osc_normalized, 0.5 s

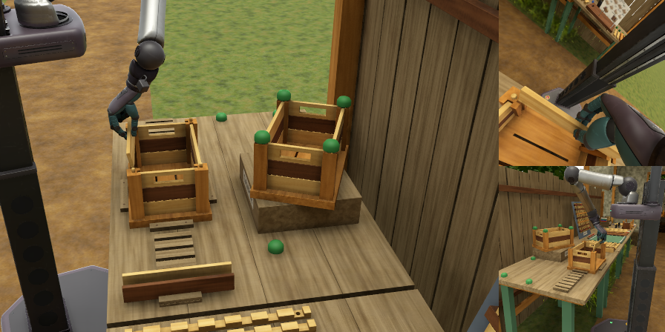R 219 -167 213, 18 -2 -98, -94 29 -18, 5, tips 15 37 125, 24 56 126, 7 57 125, -10 43 56, -22 42 51. Base. Camera -93 -1647 977, 36 78 -51, 91 -42 1

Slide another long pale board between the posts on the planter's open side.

[0.021, -0.003, -0.082, 0.067, 0.243, -0.005, 1.00, 0.000, 0.000, 0.000, 0.000, 0.000, 0.000, 0.000, 0.000, 0.000, 0.000, 0.000, 0.000, 0.000, 0.000, 0.000, 0.000, 0.000, 0.000]
